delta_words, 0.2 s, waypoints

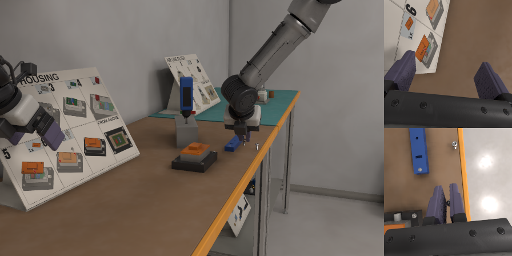R 152 270 1031, 19 78 60, 95 0 -31, 10. L -317 191 713, 23 79 57, 92 0 -38, 94. Base. Camera 347, 0 24 97, 100 1 0

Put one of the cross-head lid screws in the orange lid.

R left 37 up 20 near 20 ccw 11 close 10 L right 0 B500500500
